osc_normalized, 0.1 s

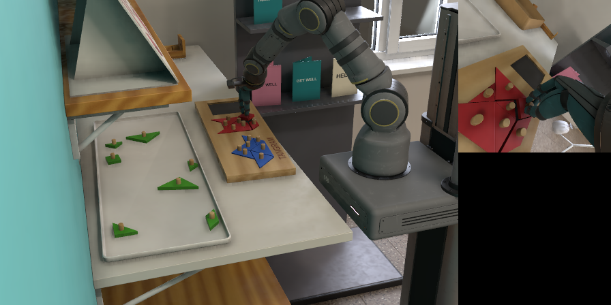R 261 -447 51, 0 0 -100, -8 -100 0, 6, tips 13 30 105, 21 48 106, 6 50 105. Base. Camera 740 1153 736, -23 -87 -44, -96 27 -3

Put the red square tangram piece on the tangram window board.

[0.000, 0.001, -0.016, 0.000, 0.000, 0.000, 1.00, 0.000, 0.000, 0.000, 0.000, 0.000, 0.000, 0.000, 0.000, 0.000, 0.000, 0.000, 0.000]
